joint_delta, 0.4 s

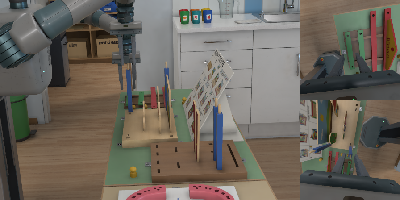R joints 119 -9 -103 97 -62 70 9, 425 188 227, 0 0 -100, -100 1 0, 36. L joints 91 79 -105 132 81 -80 -37, 408 412 54, 0 0 -100, 100 0 0, 46. Torso joints 657. Base. Camera 501 -1658 660, 0 95 -31, 100 -2 -4

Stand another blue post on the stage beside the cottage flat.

R501617496540496535431500 B500500500
